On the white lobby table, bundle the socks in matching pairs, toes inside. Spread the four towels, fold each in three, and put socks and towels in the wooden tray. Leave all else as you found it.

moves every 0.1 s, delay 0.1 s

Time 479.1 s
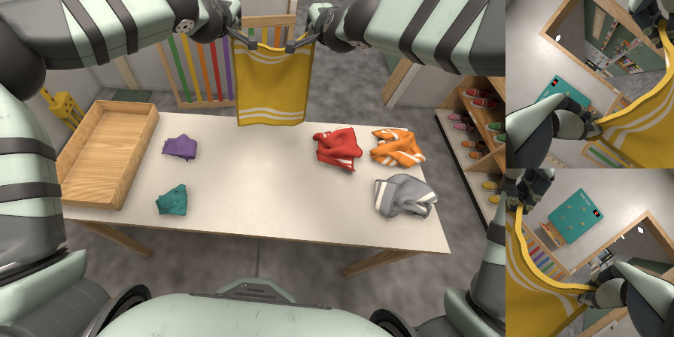C559 R536578392500587550499450587000t512533605i518543606m502543606r490538602e566526286 L489578396510587549482550415000t512468606i517455606m502460607r489462602e431536302 E505558

hold
hold
hold
hold
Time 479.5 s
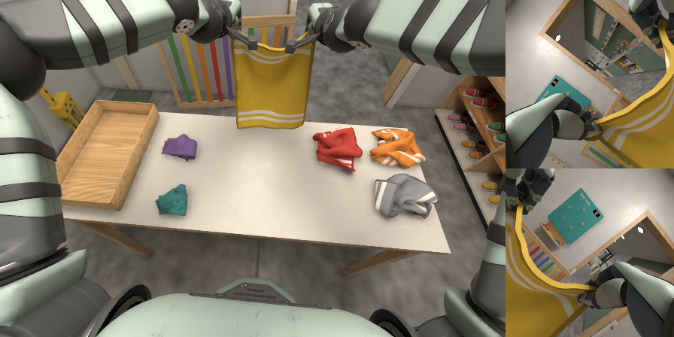C559 R536578392500587550499450587000t512533605i518543606m502543606r490538602e566526286 L489578396510587549482550415000t512468606i517455606m502460607r489462602e431536302 E505558

hold
hold
hold
hold
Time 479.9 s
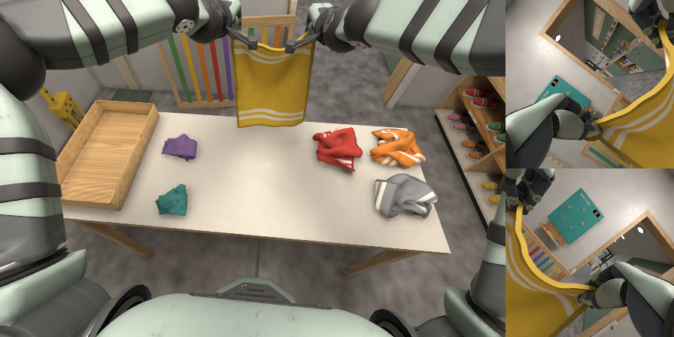C559 R536578392500587550499450587000t512533605i518543606m502543606r490538602e566526286 L489578396510587549482550415000t512468606i517455606m502460607r489462602e431536302 E505558

hold
hold
hold
hold
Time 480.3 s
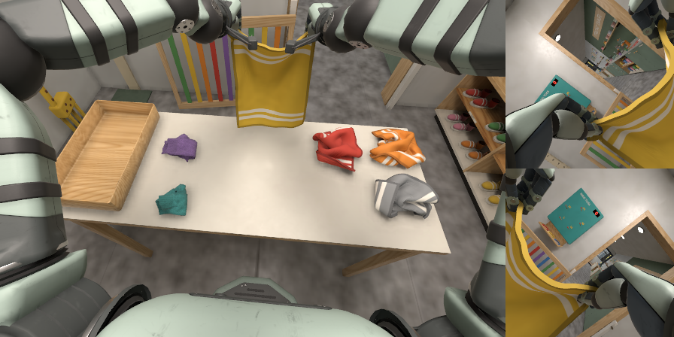C559 R536578392500587550499450587000t512533605i518543606m502543606r490538602e566526286 L489578396510587549482550415000t512468606i517455606m502460607r489462602e431536302 E505558

hold
hold
hold
hold
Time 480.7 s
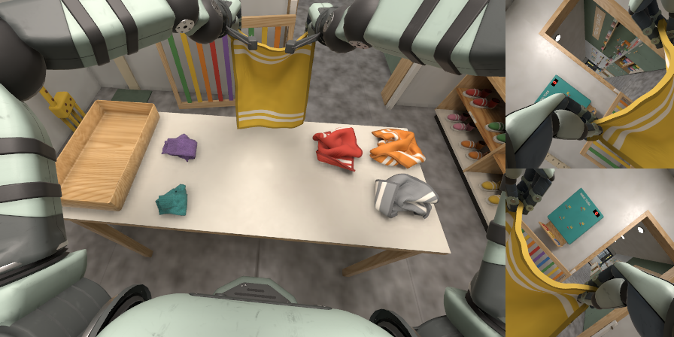C559 R536578392500587550499450587000t512533605i518543606m502543606r490538602e566526286 L489578396510587549482550415000t512468606i517455606m502460607r489462602e431536302 E505558

hold
hold
hold
hold
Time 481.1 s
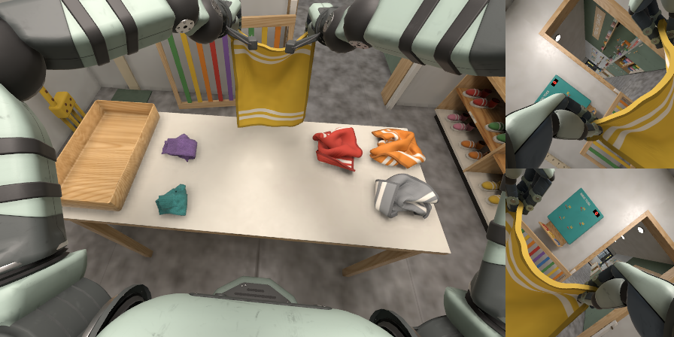C559 R536578392500587550499450587000t512533605i518543606m502543606r490538602e566526286 L489578396510587549482550415000t512468606i517455606m502460607r489462602e431536302 E505558

hold
hold
hold
hold
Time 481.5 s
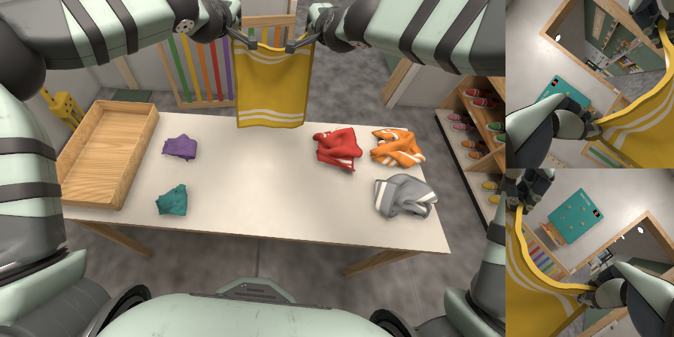C559 R536578392500587550499450587000t512533605i518543606m502543606r490538602e566526286 L489578396510587549482550415000t512468606i517455606m502460607r489462602e431536302 E505558

hold
hold
hold
hold
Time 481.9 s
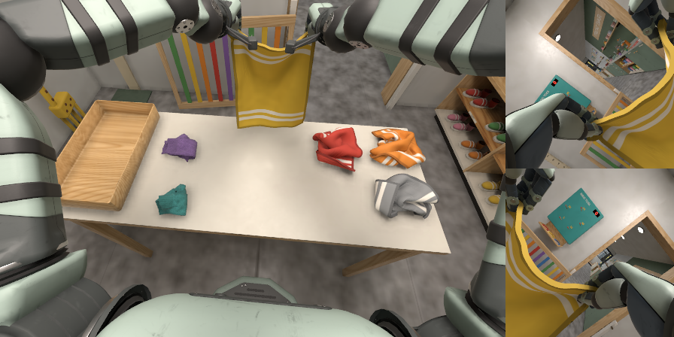C559 R536578392500587550499450587000t512533605i518543606m502543606r490538602e566526286 L489578396510587549482550415000t512468606i517455606m502460607r489462602e431536302 E505558

hold
hold
hold
hold
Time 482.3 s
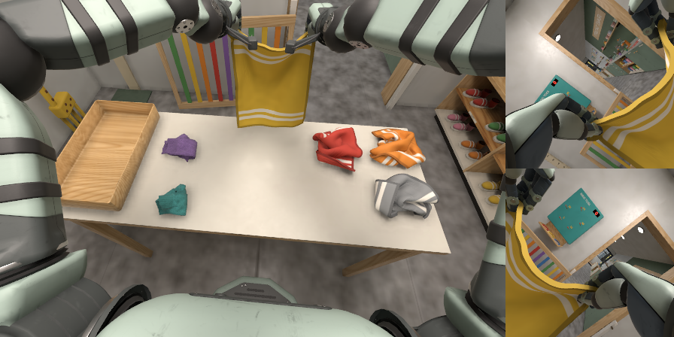C559 R536578392500587550499450587000t512533605i518543606m502543606r490538602e566526286 L489578396510587549482550415000t512468606i517455606m502460607r489462602e431536302 E505558

hold
hold
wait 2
Re507509505
Re516517508
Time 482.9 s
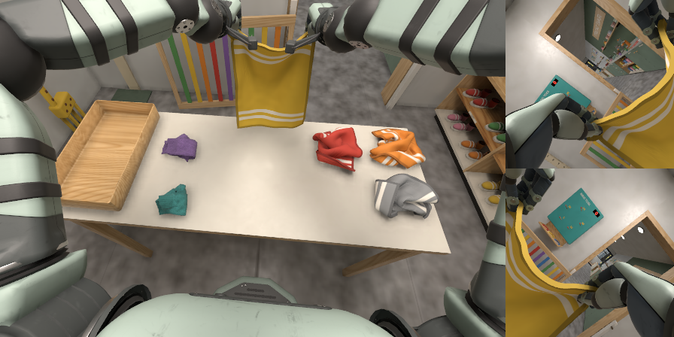C559 R536578392500587550499450587000t512533605i518543606m502543606r490538602e566526286 L489578396510587549482550415000t512468606i517455606m502460607r489462602e431536302 E505558

R500499499e519521510
R500498499e517521510
Re516522509
Re514524509
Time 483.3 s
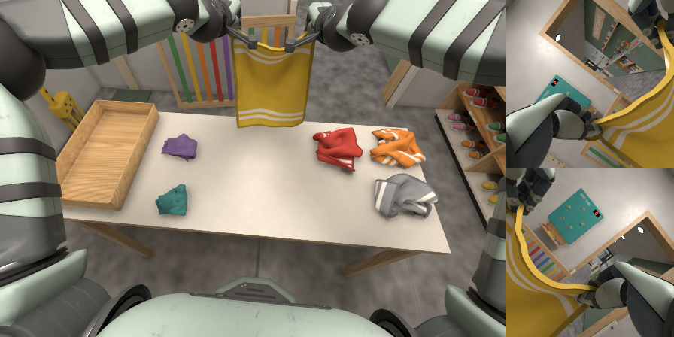C559 R535578392500587550499450587000t512533605i518543606m502543606r490538602e575535289 L489578396510587549482550415000t512468606i517455606m502460607r489462602e431536302 E505558

R500498498e512525509
Re510524509
Re508525509
R500499499e506525508
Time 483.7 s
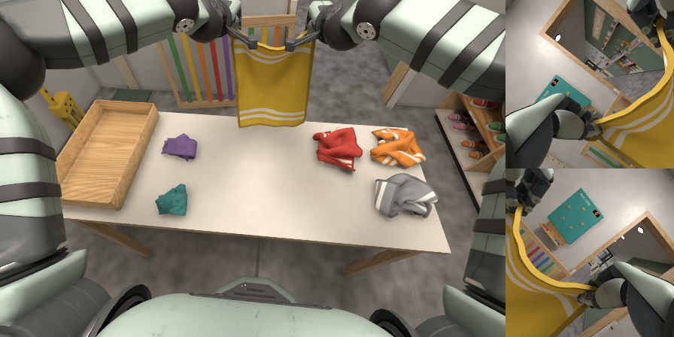C559 R536578391500587550499450587000t512533605i518543606m502543606r490538602e580542292 L489578396510587549482550415000t512468606i517455606m502460607r489462602e431536302 E505558

R500499499e505526507
R500498499501501501500e503526508
Re502526507
Re499526508
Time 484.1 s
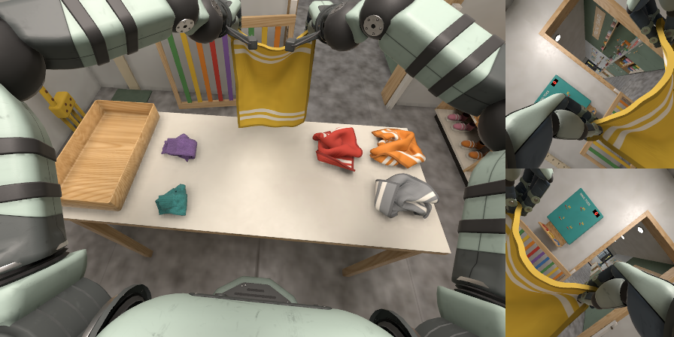C559 R536578392500587550499450587000t512533605i518543606m502543606r490538602e582553294 L489578396510587549482550415000t512468606i517455606m502460607r489462602e431536302 E505558

Re498525506
R500503499 L500504499
R501511499500501500500 L499511499500498499500
R502517499500502500500 L498518499
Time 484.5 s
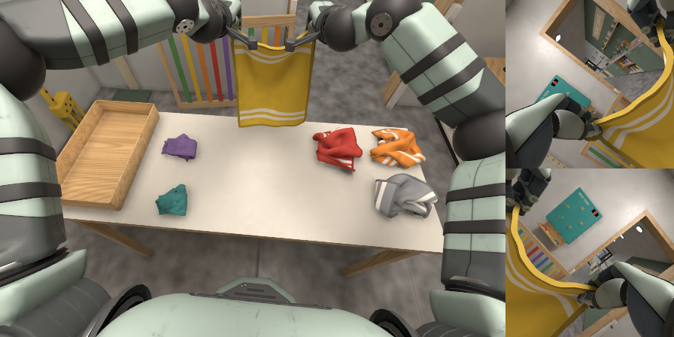C559 R536579392500587550500450587000t512534605i518543606m502543606r490538602e583562297 L489579396510587549482550415000t512468606i517455606m502460607r489462602e431536302 E505558

R502520499500503500500e501513500 L498520500500498500500
R501521495e503515501 L498521496500498500500
R499522486 L498522487
R499523479 L497522480
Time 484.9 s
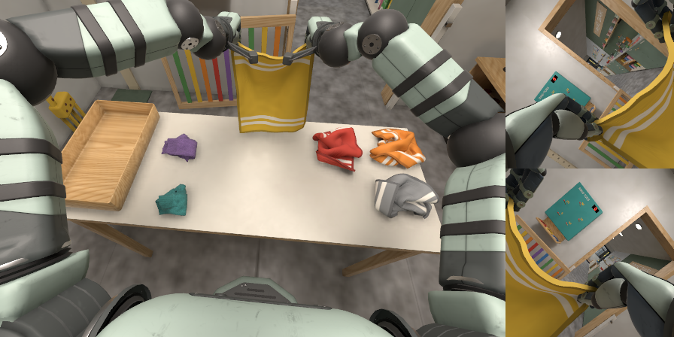C559 R537587391501587550502450587000t512534605i518543606m502543606r490538602e584567296 L488587396509587549485550414000t512468606i517455606m502460606r489462602e431539304 E505558

R498521477 L497521477
R498522478 L497522478
R498523479 L497523479e492510503
R498524478 L497524478
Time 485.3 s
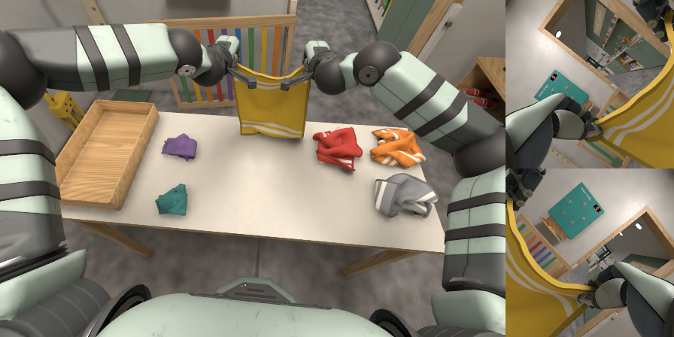C559 R536598382502587550502450587000t512534605i518543606m502543606r490538602e591573294 L487598387508587549486550415000t512468606i517455606m502460606r489462602e425542304 E505558

R498523476e510516494 L497524476
R498524473500501500500 L497524474
R498523473 L498523473
R497523474 L497523474500499500500
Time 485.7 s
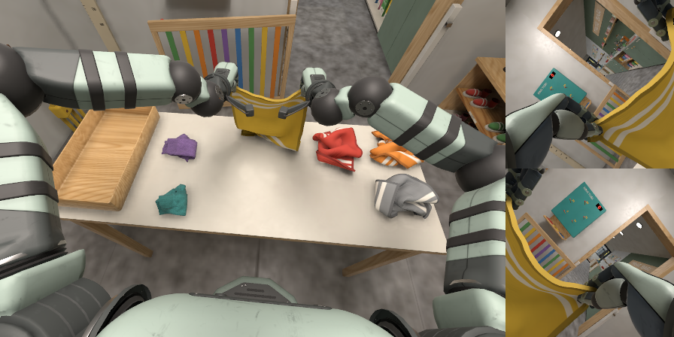C559 R535607373502587550503450587000t512534605i518543606m502543606r490538602e594578291 L486608378508587549486550414000t512468606i517455606m502460606r489462602e423545304 E505558

R497524473 L498524474
R498524474 L498524474
R498524473 L497524473
R498523473500501500500e505513494 L497524474e500516505
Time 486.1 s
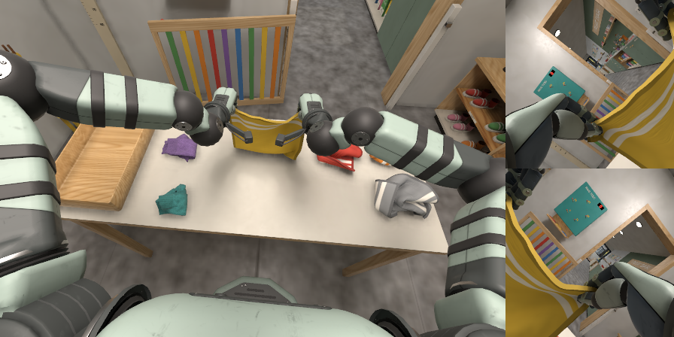C559 R534618363502587550503450586000t512534605i518543606m502543606r490538602e597583289 L485618368508587549486550414000t512468606i517455606m502460606r489462602e422548305 E505558

R497524473e504511494 L498524474500499500500
R497524474 L498524474
R497524474 L498524474
R497522474 L497523474
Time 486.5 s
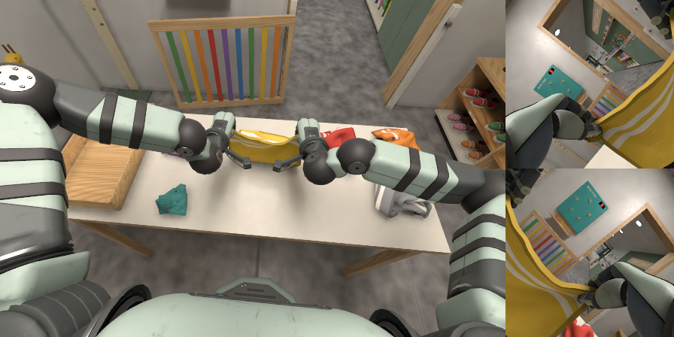C559 R533629351503586550504450586000t512534605i518543606m502543606r490538602e599585286 L484629356508587549487550414000t512468606i517455606m502460606r489462602e422557308 E505558

R497521474499501500500 L497522474
R497521475 L498521474
R498522475 L498520475500499500500
R498521475 L498521475
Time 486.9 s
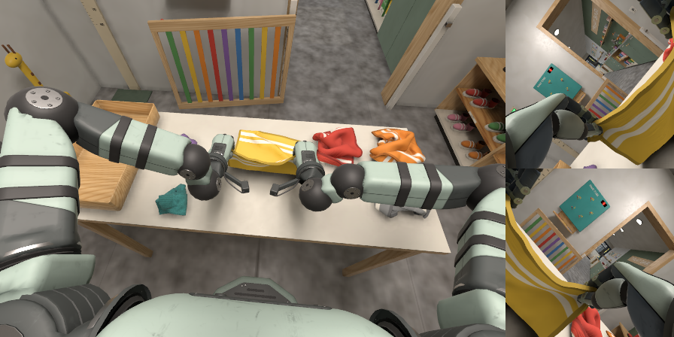C559 R532638341503587549504451587000t512534605i518543606m502543606r490538602e598583288 L483638347507587549487550414000t512468606i517455606m502460606r489462602e421567310 E505558

R497521475 L498520475
R498521475499501500500e486501509 L499520474
R499521475e486506508 L499520474499499500500
R498521474 L499521474
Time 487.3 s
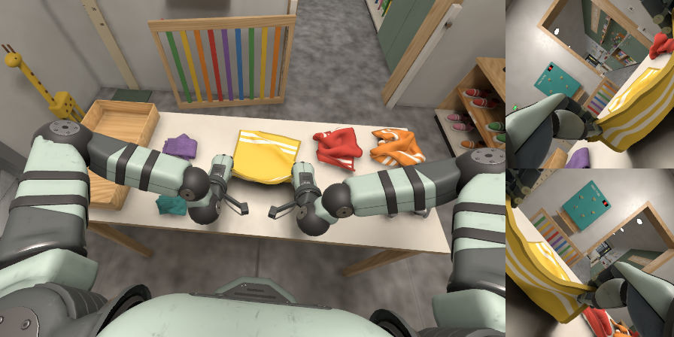C559 R531647331503587549505450587000t512534605i518543606m502543606r490538602e592580293 L482647336507587549488550414000t512468606i517455606m502460606r489462602e419582308 E505558

R497521474 L498521475
R498521475499501500500 L498521475
R498522475 L497521475e508521498
R498519478 L498518478499500500500
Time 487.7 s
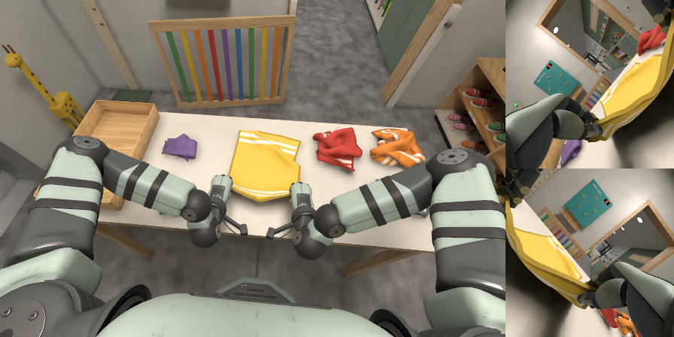C559 R530657319503587549506451587000t512534605i518543606m502543606r490538602e584588296 L481657324506587548488549414000t512468606i517455606m502460606r489462602e421593307 E505558

R498514483499500500500 L499514483
R499511487498500500500 L499511487498500500500
R499511488498500500500 L499511488
R499511488 L499511488498499500500
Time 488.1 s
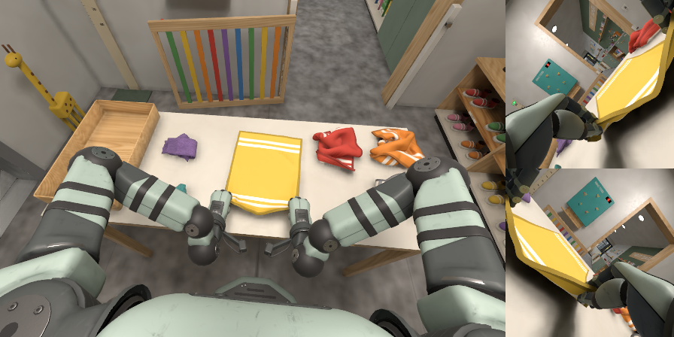C558 R529663313503588547506452588000t512534605i518543606m502543606r490538602e581592296 L480663318506588547488547413000t512468606i517455606m502460606r489462602e423597306 E505558

R499510488499500500500 L499510488
R499507490498500500500 L499507490499500500500
R499503494499500500500
hold
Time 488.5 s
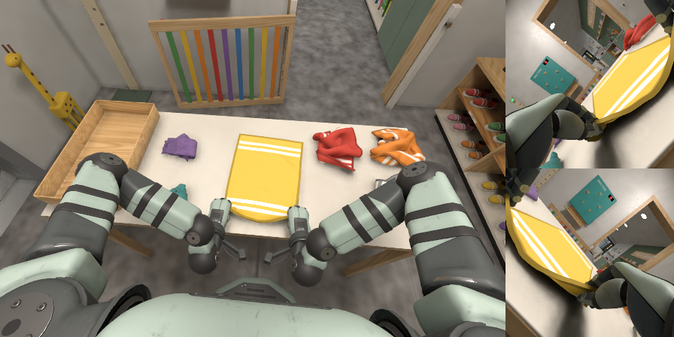C558 R529667309503589545505454589000t512534605i518543606m502543606r490538602e579595296 L480667314506589545489546412000t512468606i517455606m502460606r489462602e424601306 E505558

hold
hold
hold
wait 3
R500499498497500500500t504529486i498483492m502492495r499502500 L499499498497500501500t504469485i499516492m502508494r500497500
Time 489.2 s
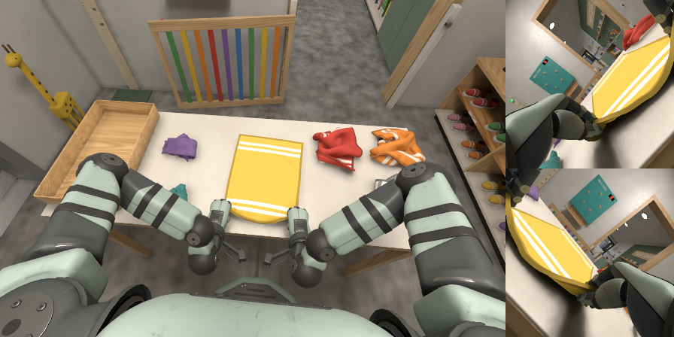C558 R529667308503589545505455589000t512534605i518543606m502543606r490538602e579596296 L480667313506589545488545412000t512468606i517455606m502460606r489462602e424601306 E505558

R500498497493500500500t502510495i500499499m501505499r499508501 L499498497493500501500t502488495i500502498m501494500r499488502
R500498497491500501500t500488499i500515500m500516499r498522501 L499498497492500501500t500512499i500487500m500480500r499477501
R500499497492500501500t500480499i499520500m499518499r500524500 L499498497492500501500t499520499i499481499m501480500r500476500
R500499495493500501500t500476500i499519499m500514499r501516499 L499499495492500501500t499524499i499481499m501484499r500483499
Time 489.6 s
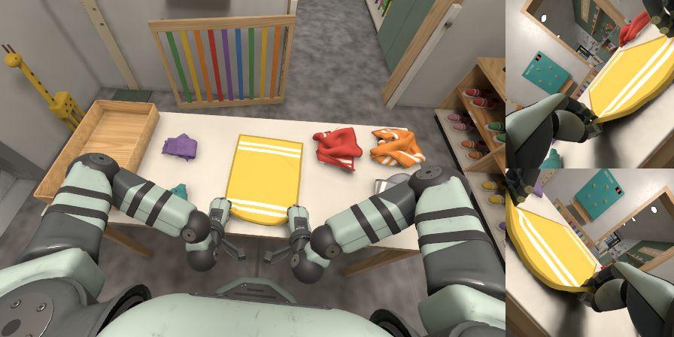C558 R529667308503593536506463593007t513531604i518550606m503552606r488552603e584595294 L479667313505593537488537408009t513470605i518449606m503448606r488447604e421599305 E505558

R500499492493500500500t500485500m500511500r502508499 L498499492493500501500t500514499i500488499m501490498r501491499
R501499491493500500500t500494500m500506500r501505499 L498499491493500501500t500505500i500496500m500495499r501497499
R501498491493500501500i500501500 L498499491493500501500m500497500
R501496492494500501500t500501500r500502500 L498496492494500501500t500499500
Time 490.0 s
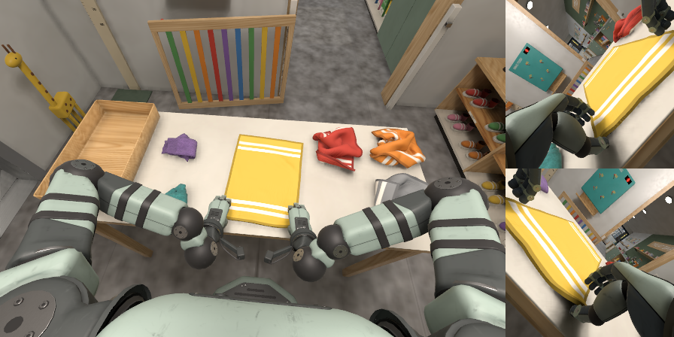C558 R529667304502597525506475597041t513512604i517566605m503565605r490565602e593598287 L478667309503597525488525404041t513488605i518434605m503435605r489434602e412601300 E505558

R501493494495500500500 L498493493495500500500
R500492494496499500500 L499492494495500500500
R501491495496499501500 L499491496496500501500e481511479
R501485502496500501500 L499485502497501501500e478513473
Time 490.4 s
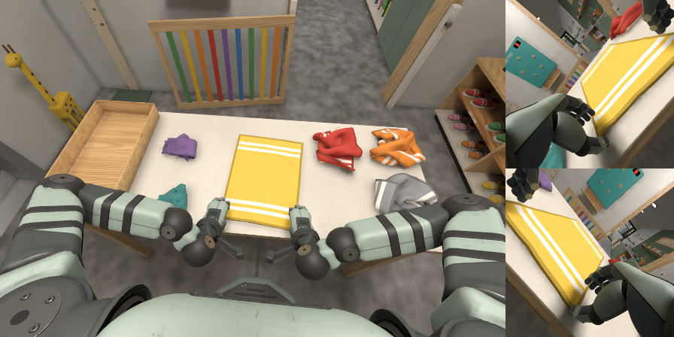C558 R529664302501598519506481598040t513513604i517565606m503566605r490566602e597601282 L478665307502598518488518402040t513487604i518434605m503434605r490434602e406603295 E505558

R502477510497499500500 L501477510498501500500
R502473514 L502472514498502500500
R502474516499498500500e505521475 L502473516498502501500
R502479523498499500500e496529477 L502478523
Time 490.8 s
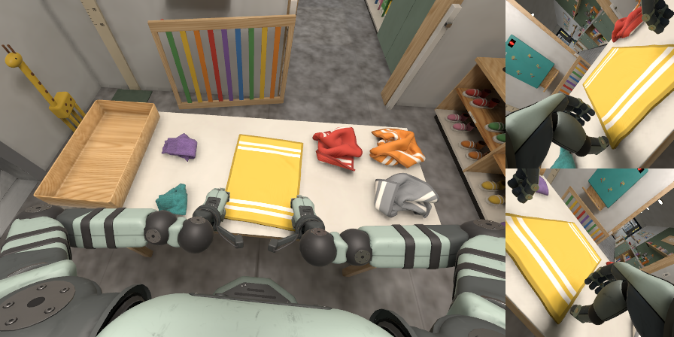C558 R529655306501599515505485599040t513513604i517565606m503566605r490566602e604607272 L478655311502599514486514402040t513487604i518434605m503434605r490434602e397610282 E505558

R504485530498499499500e487533481 L503483531499501500500e522540476
R504488535499498499500e477535487 L503487535499502500500e535546477
R504488535e469536490 L501488535499502501500e544543483
R504487535500499500500e463534494 L502487536e549534492
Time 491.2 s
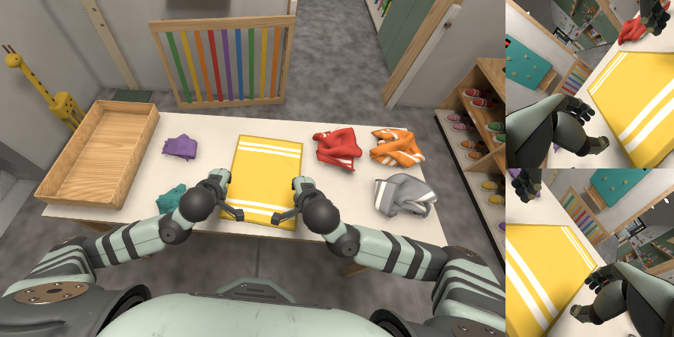C558 R531649318500599511503489599040t513513604i517565606m503566605r490566602e599621263 L479649324502599511484511402040t513487604i518434605m503434605r490434602e406627271 E505558

R504487536499499500500 L503486536500501501500e554528494
R504487536499498499500e452528496 L503487535499501501500e555522496
R504487534e449526493 L503491525e539512500
R504492521e465516494 L501495511500500501500e516503502
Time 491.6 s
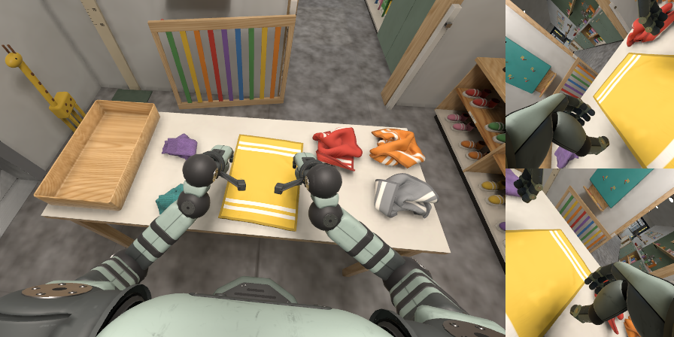C558 R532644333500600509501491600040t513513604i517565606m503566605r490566602e581635261 L481644338502600509482509402040t513487604i518434605m503434605r490434602e428640267 E505558

R502497507500500500500e487505498
Re498500500
hold
hold
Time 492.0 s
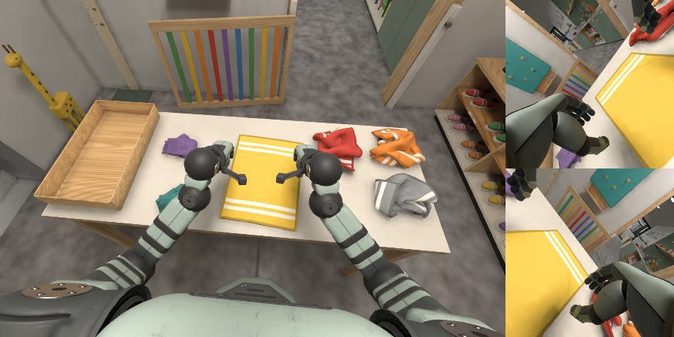C558 R533643337500600508501492600040t513513604i517565606m503566605r490566602e572639260 L481644340501600509482509402040t513487604i518434605m503434605r490434602e432641268 E505558

R500499499 L501500499
hold
L503497501501500500500
L507494503503500500500
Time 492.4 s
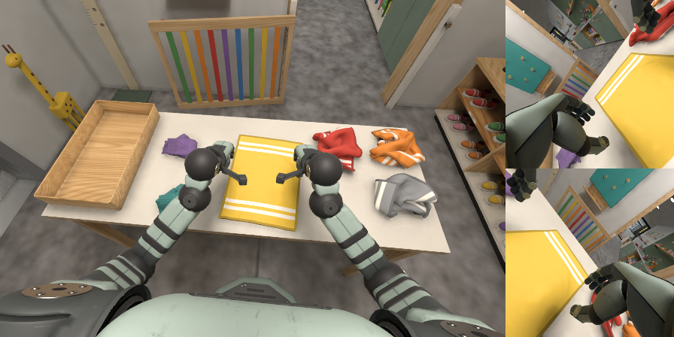C558 R533643337500600508501492600040t513513604i517565606m503566605r490566602e572639260 L481644340501600509482509402040t513487604i518434605m503434605r490434602e432641268 E505558

L512490507505501499500
L518487510506502499500
L525483511508502499500e505492519
L529480512510502499500
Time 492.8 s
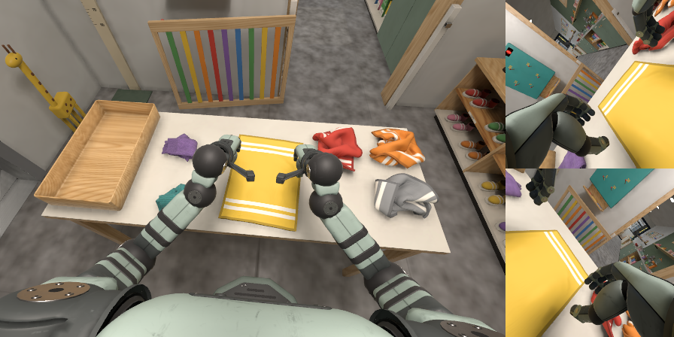C558 R533643337500600508501492600040t513513604i517565606m503566605r490566602e572639260 L489638345502598518481518404040t513487604i518434605m503434605r490434602e432637275 E505558

L532479512510504499500
L536478512511505499500
L538479511512505498500
L537480509512506498500e502475529
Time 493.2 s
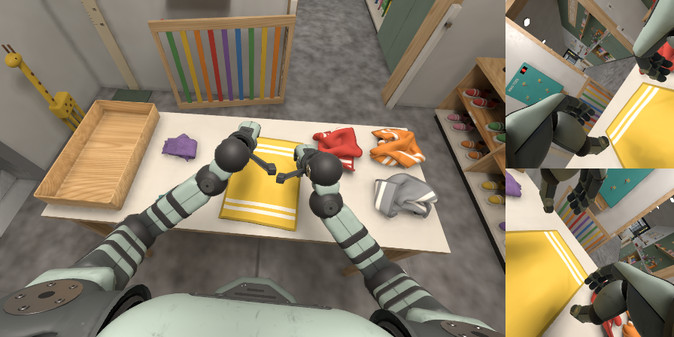C558 R533643337500600508501492600040t513513604i517565606m503566605r490566602e572639260 L501630350504595531476532408040t513487604i518434605m503434605r490434602e432631285 E505558

L535484507510507499500e502472528
L531489507509507499500e501467529
L524494508507507500500e500463528
L517498510505506501500e500459526
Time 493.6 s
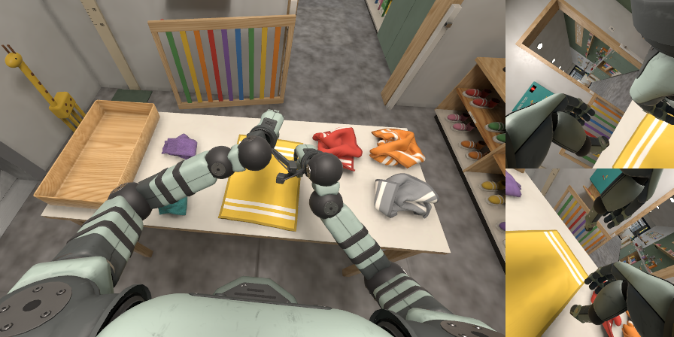C558 R533643337500600509501491600040t513513604i517565606m503566605r490566602e572638260 L516625355509589545468545417040t513487604i518434605m503434605r490434602e432618298 E505558

L507502512503503502500e499456523
L500506514500502503500e499455521
L497512514496503502500e501453517
L497521512492504501500e503454514
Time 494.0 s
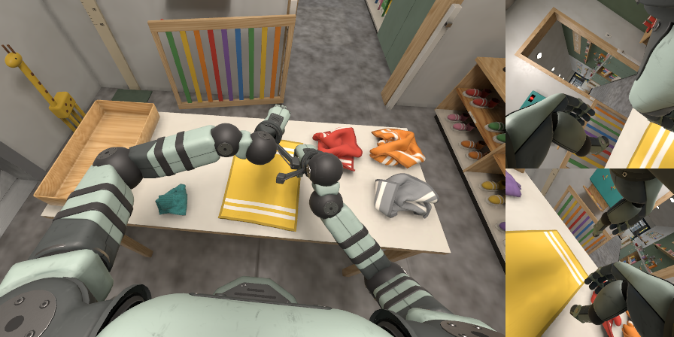C559 R533643337500600509501491600040t513513604i517565606m503566605r490566602e572639260 L518626361508588547462546420040t513487604i518434605m503434605r490434602e432599308 E505558

L496528509488504501500e505459511
L492528507485503501500e508463507
L484525508485500501500e506465505
L476520510485497501500e505466502
